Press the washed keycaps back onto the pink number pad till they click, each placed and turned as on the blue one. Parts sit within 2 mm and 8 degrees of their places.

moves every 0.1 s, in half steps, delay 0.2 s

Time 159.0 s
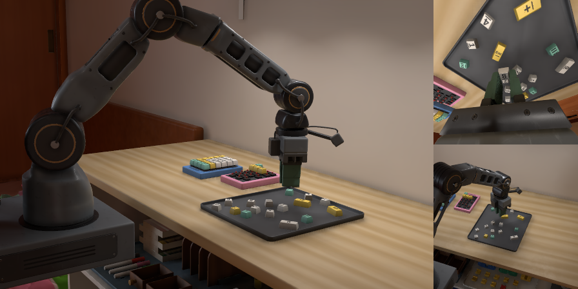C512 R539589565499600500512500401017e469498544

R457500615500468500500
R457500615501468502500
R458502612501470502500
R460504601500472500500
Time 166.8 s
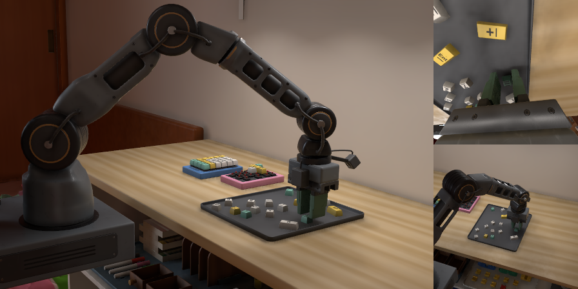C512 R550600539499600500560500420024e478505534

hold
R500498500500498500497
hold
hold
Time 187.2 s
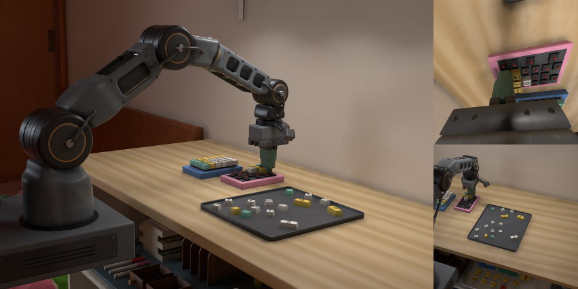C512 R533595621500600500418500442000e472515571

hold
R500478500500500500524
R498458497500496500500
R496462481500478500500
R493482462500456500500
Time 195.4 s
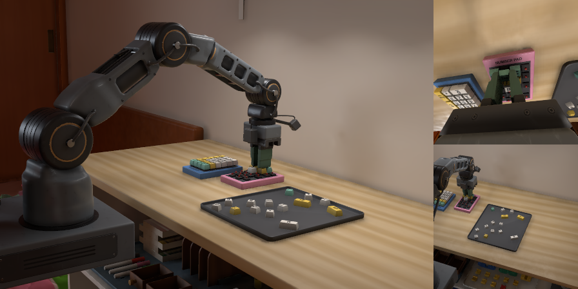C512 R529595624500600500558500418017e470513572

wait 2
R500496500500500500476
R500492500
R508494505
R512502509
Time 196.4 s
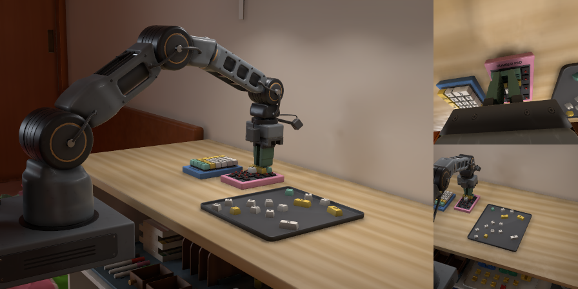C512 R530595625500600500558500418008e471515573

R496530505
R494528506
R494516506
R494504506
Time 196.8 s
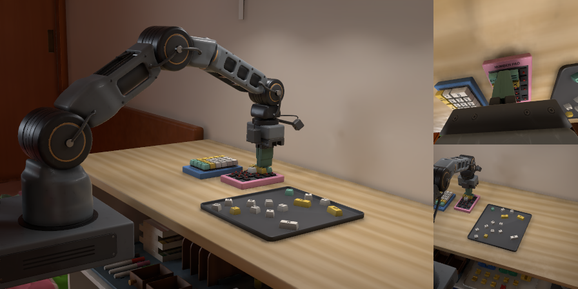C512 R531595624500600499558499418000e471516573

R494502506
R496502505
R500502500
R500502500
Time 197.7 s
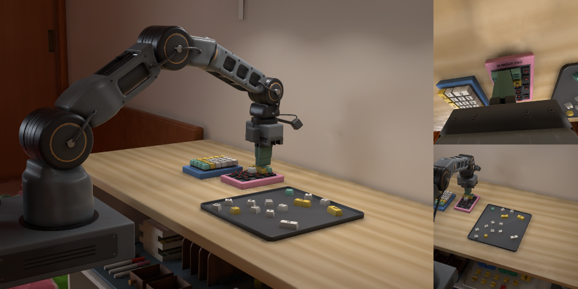C512 R530594625500600499558500418000e470515572

R480496424501502502500
R472498403
R469500395
R470500392
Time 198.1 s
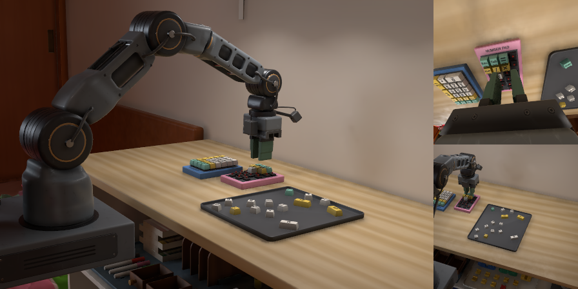C512 R528589615499600500557500418024e467506566

R471500389498502501500
R471500389
R470500392
R469500390
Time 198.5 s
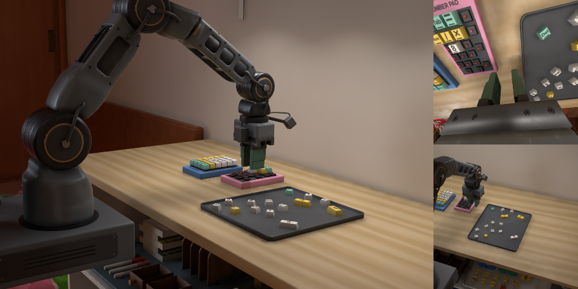C512 R521588591499600500557501417024e459494553

R471502389499502498500
R473506393
R475518403498502501500
R477530416
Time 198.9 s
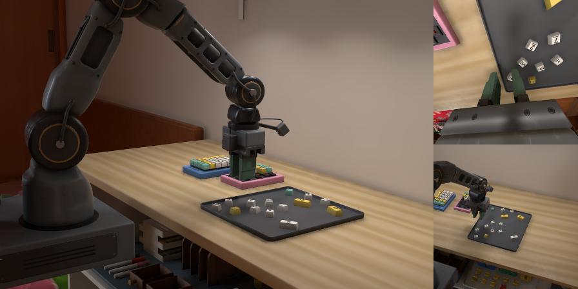C512 R514589567500600500556501417024e451487542

R484534438
R490530460
R495518480
hold
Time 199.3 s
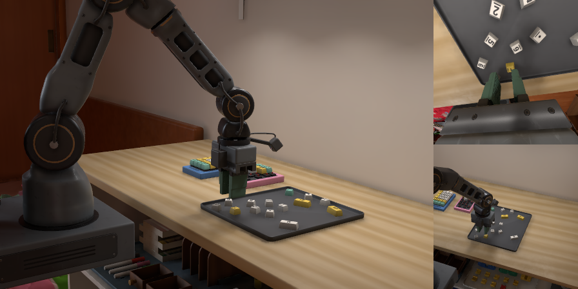C512 R508594549499600500555501417024e449485536

hold
hold
R501512502
R500524500
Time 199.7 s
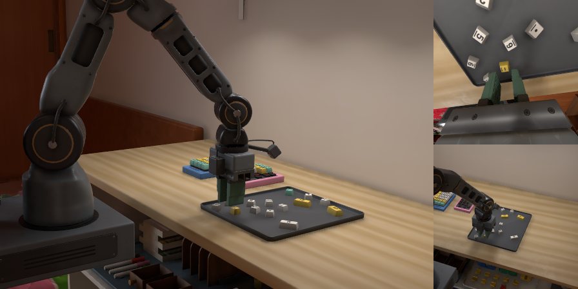C512 R508596547499600500555500417024e450486535

R500526500
R500520500
R500512500
hold
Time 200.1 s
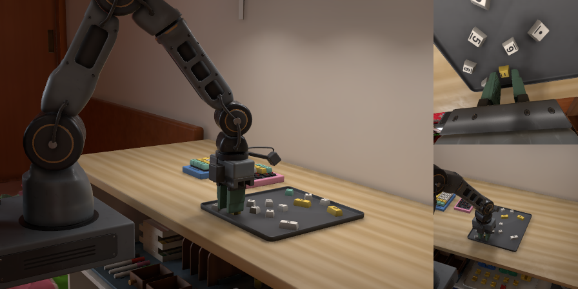C512 R508601547499600500555500417024e453487536

hold
hold
R500500500500500500497
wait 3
R500500500500500500497
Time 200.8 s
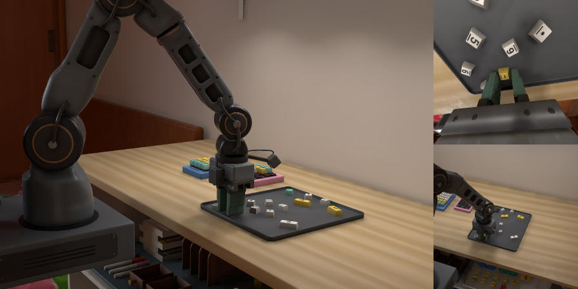C512 R508602547499600500555500417023e454487536

hold
R500500500500500500497
hold
R500500500500500500497
hold
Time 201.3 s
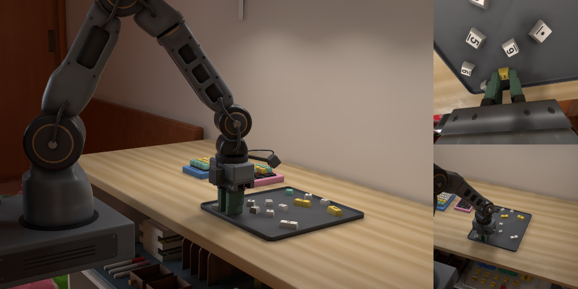C512 R508602547499600500555500417017e454487536

R500488500
R500466500
R505452513500492500500
R513454534500476500500
R524464563500456500500
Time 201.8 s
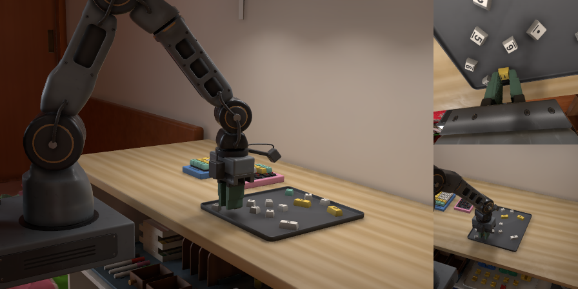C512 R508597547499600500556500417016e451486536

R535468589500438500500
R540478602500428500500
R541490606500426500500
R542498608500424500500
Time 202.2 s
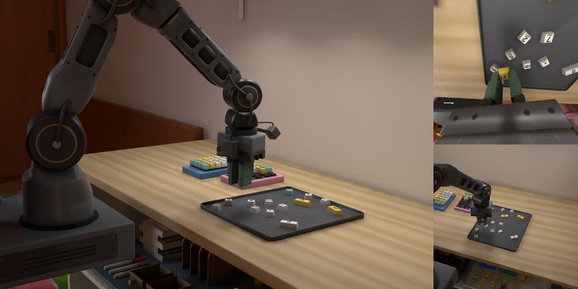C512 R514589563499600499582500443016e450486539

R542500608502424499500
R542502608503424501500
R542502605501424502500
R541502599500430500500
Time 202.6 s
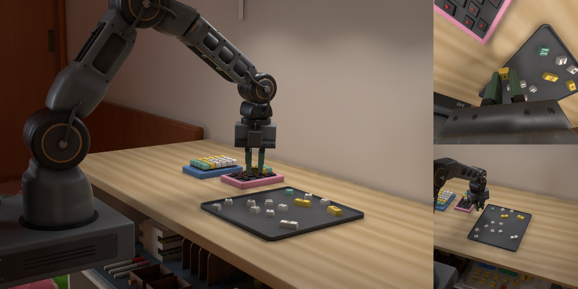C512 R523588586499600499600501497016e459493550

R535504589502438499500
R529512571502450499500
R521524550502464499500
R512522528502480499500
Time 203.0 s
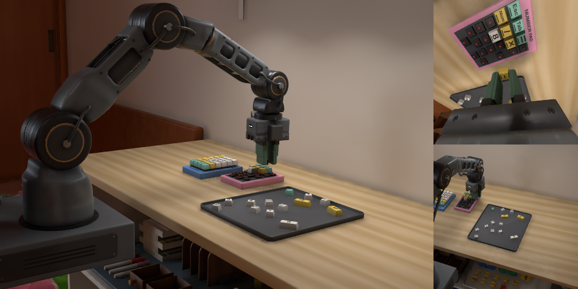C512 R532589607499600499588501547016e468504561

hold
R501502502
hold
hold
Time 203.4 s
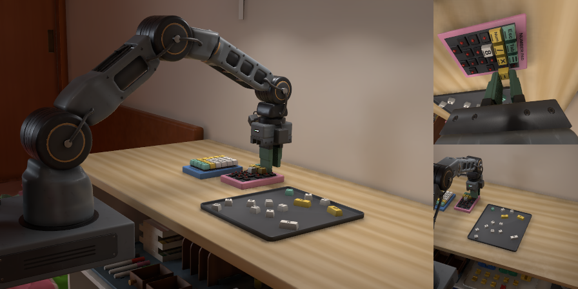C512 R534592612499600499582501558016e471510566

R501508497
R501516497
R500522500
R500520500
R500512500
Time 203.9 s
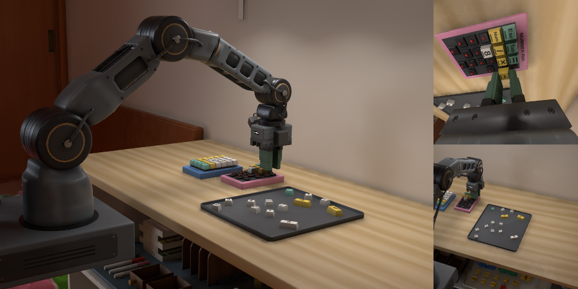C512 R534594612500600500582501557016e471510566

hold
hold
R500510500500500500492
R500518500500500500492
R500524500500500500492
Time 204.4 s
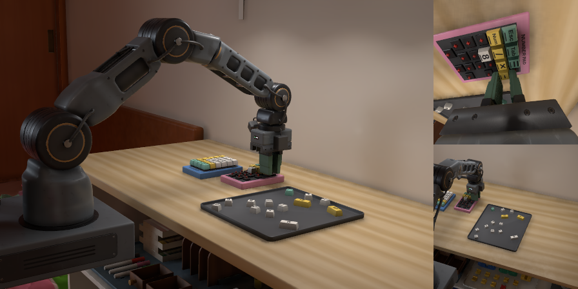C512 R534597612499600500582501557016e472511566

R500526500
R500528500
R500526500
R500514500
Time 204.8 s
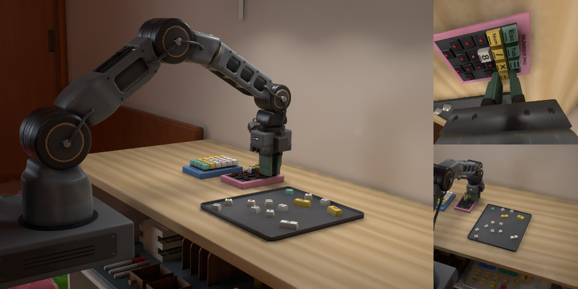C512 R534597612500600501582500558016e472511566

R500504500
R500500500
hold
hold
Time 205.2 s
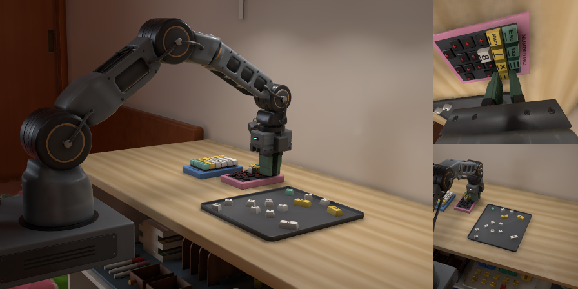C512 R534597612500600500582500557016e472511566

R500500500500500500510
R500500500500500500508
hold
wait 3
R500488500
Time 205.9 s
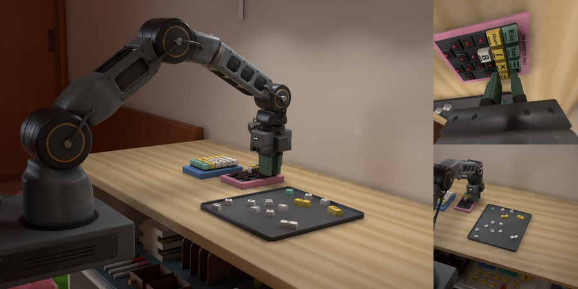C512 R534597612500600500582500557024e472511566

R500466500
R507454489500502500500
R517462466500504500500
R532478441500506500500
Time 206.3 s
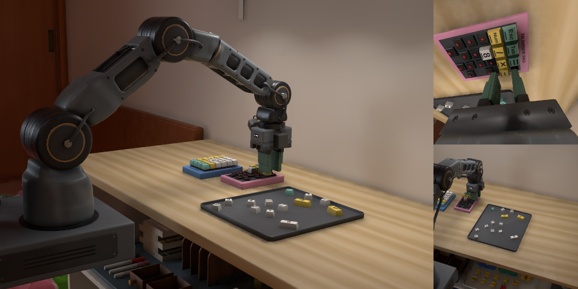C512 R534594612500600500582500557024e471510566

R544492418498510501500
R550498405498512501500
R553500398500512500500
R554500395500512500500
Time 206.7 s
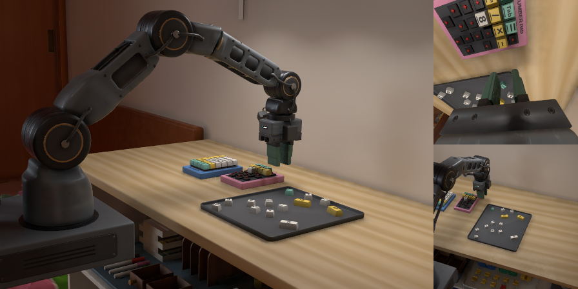C512 R540588600499600499585501553024e472507560

R553500398500512500500
R552502401500510500500
R553504398499512498500
R550514405499512498500
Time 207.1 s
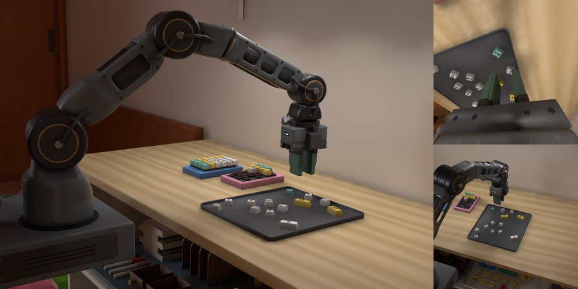C512 R551588578499600500589501545024e478508550

R545526415500510500500
R535534434500508500500
R525532452
R514522473499502498500
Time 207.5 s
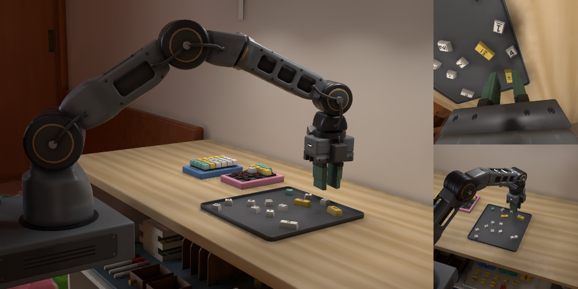C512 R562591557499600500593501538024e484513541

hold
hold
R501500502
hold
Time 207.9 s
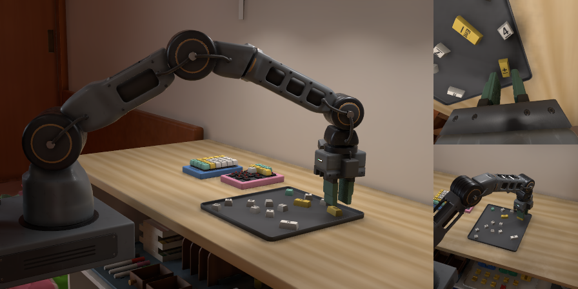C512 R565596550499600500593501536024e487517538

hold
R500512500
R500526500500502500500
R500528500
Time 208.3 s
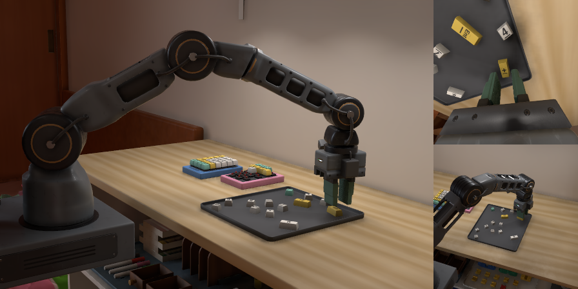C512 R566596550500600500593500536024e487517539

R500520500
R500512500
hold
hold
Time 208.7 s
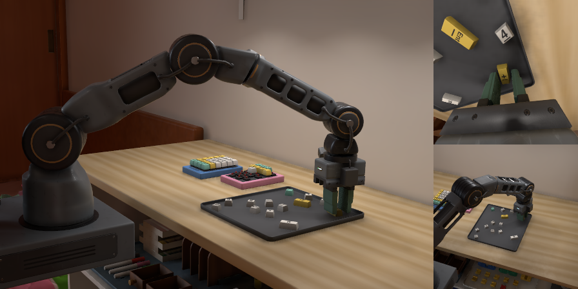C512 R566602550500600500594500535024e488519539

hold
R500500500500500500497
hold
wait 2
R500500500500500500497
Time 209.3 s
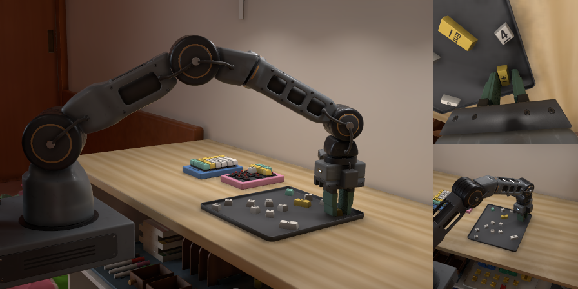C512 R566602550500600500594500535024e488519539

hold
R500498500500500500497
hold
R500500500
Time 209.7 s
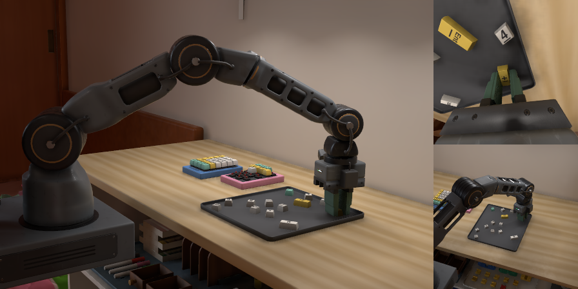C512 R566602550500600500594500535018e488519539

R500502500500500500497
R500488500
R500466500
R491452512500506500500
R476456531500520500500
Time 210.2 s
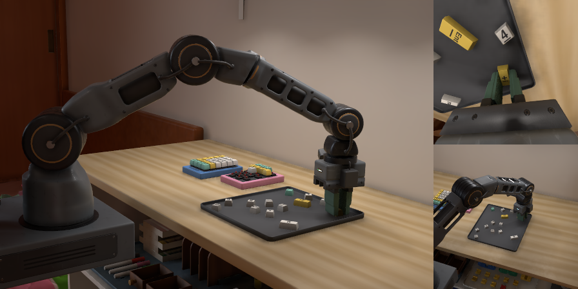C512 R566601550499600500594501535017e488519539

R460462557500536500500
R445466580500550500500
R435474593500558500500
R431488595501562502500
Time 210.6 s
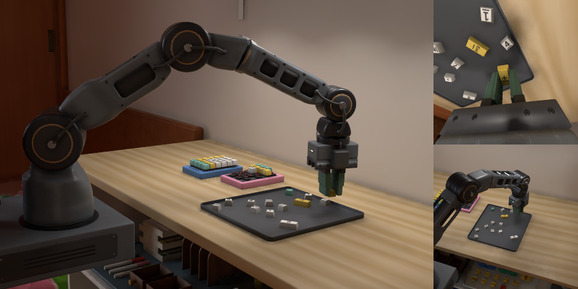C512 R561592556500600500598500521017e483512541

R430498598501564502500
R433500598501564502500
R432500597500562500500
R433500594500562500500
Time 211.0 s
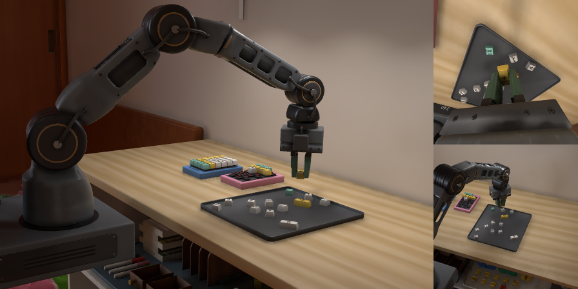C512 R546588577500600500597500475017e474504550

R437502589501560502500
R443506581501554502500
R453514566501542502500
R468522545500528500500
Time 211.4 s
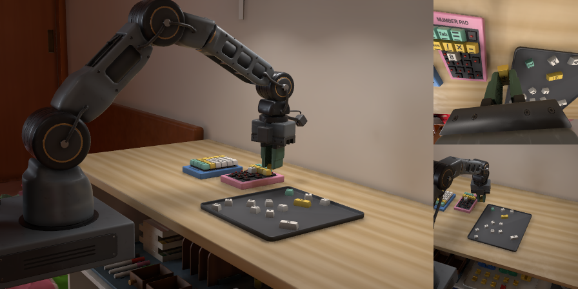C512 R532589598500600499576500435016e467502558

R484520524500518500500
R493510509
hold
hold
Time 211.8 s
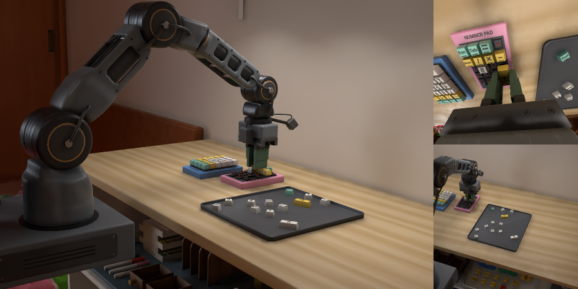C512 R525592609500600499558499418016e465503563

hold
hold
R500508500
R500518500
R503522501
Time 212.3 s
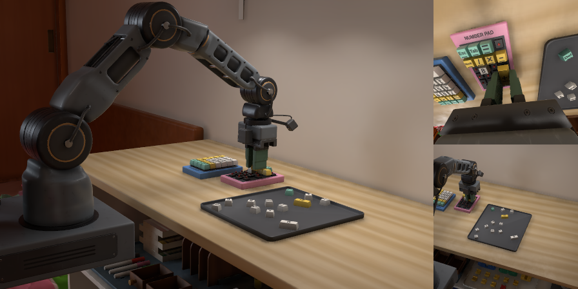C512 R525593609500600499557500418016e465503563

R502520499
R500512500
hold
hold
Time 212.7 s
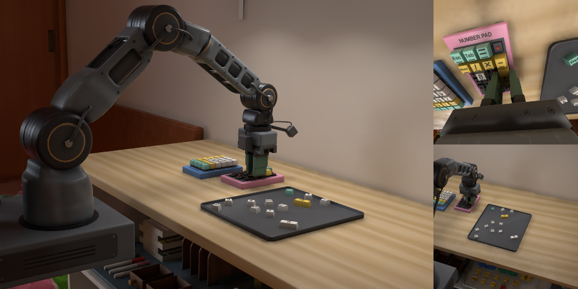C512 R525597609499600499557500418017e467505564

hold
R500510500500498500492
R500518500500498500492
R500524500501500502492
R500530500
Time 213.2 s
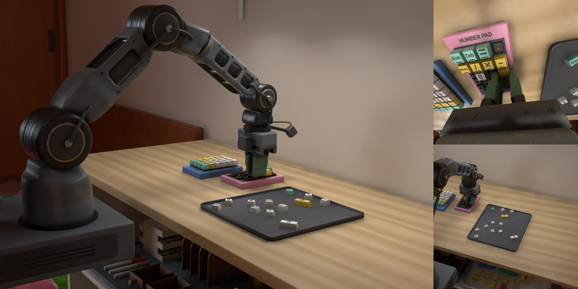C512 R525597609500600500558500419017e467505564

R500532500
R501528502
R501516502
R501506502
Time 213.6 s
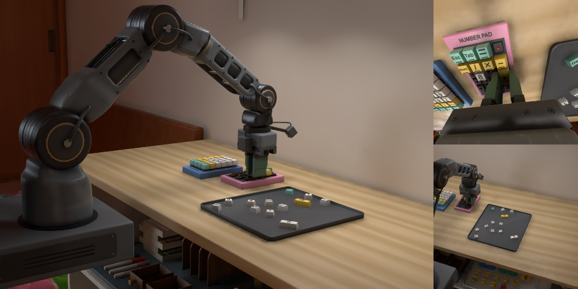C512 R525597609500600500558500418016e467505564

R500502500
hold
hold
R501502502500500500510
R501502502500500500508
